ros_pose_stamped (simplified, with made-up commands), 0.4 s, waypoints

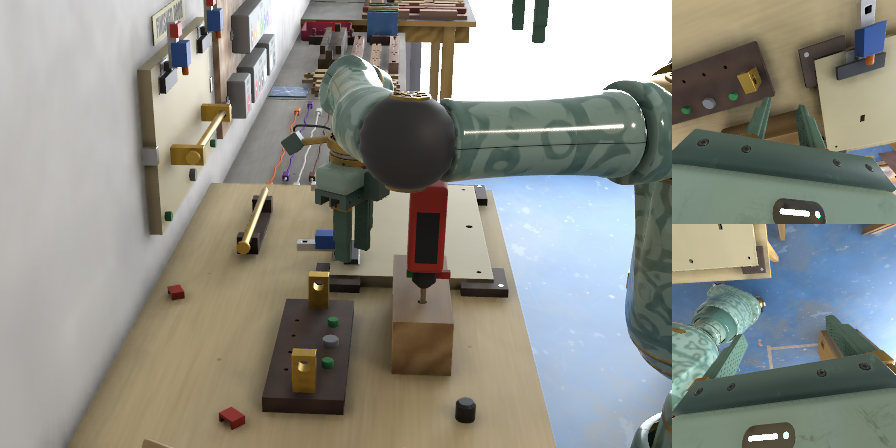R 438 -344 280, -1 1 -100, 57 -82 -1, 110. L 473 240 90, 1 -1 -100, -9 -100 1, 36. Base. Camera -48 1260 593, 44 -81 -38, -88 -47 0
right_pose: {position: {x: 0.4383, y: -0.3444, z: 0.2804}, orientation: {x: -0.955, y: -0.298, z: 0.002, w: 0.005}}
right_gripper: {position: 0.1100}
left_pose: {position: {x: 0.4735, y: 0.2399, z: 0.0897}, orientation: {x: 0.999, y: -0.044, z: 0.007, w: 0.003}}
left_gripper: {position: 0.0358}
base: {forward: 0.0000, left: 0.0000, turn_left: 0.000}

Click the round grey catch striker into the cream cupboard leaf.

right_pose: {position: {x: 0.4382, y: -0.3444, z: 0.2805}, orientation: {x: -0.955, y: -0.298, z: 0.002, w: 0.004}}
left_pose: {position: {x: 0.4417, y: 0.3498, z: 0.0847}, orientation: {x: 0.999, y: -0.047, z: 0.000, w: 0.002}}
left_gripper: {position: 0.0328}
base: {forward: 0.0001, left: 0.0002, turn_left: 0.000}
